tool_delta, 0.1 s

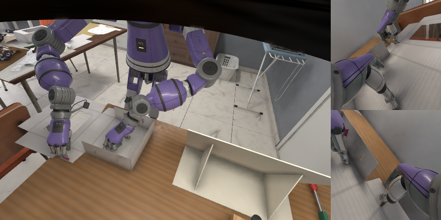R -333 587 376, -8 99 -9, 15 -8 -99, 12, tips 15 26 125, 16 64 124, 6 43 74, -10 40 66. L -154 597 433, -9 99 7, 70 2 71, 75, tips 15 16 121, 15 -106 124, 6 -43 74, -10 -40 66. Base. Camera 607, 6 66 75, 100 -10 0

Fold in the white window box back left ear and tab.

R501500502512500500499t501500500i500498500m500500500r500500500 L499503510499500500502t499501500i500495498m500500499r500500500 B500500500
